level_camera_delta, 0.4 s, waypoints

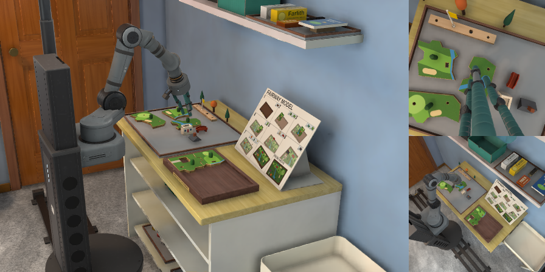R -78 898 2405, 23 91 33, 97 -21 -10, 34. Base. Camera 975, 0 39 92, 100 0 0

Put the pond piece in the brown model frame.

R498535500501500501500
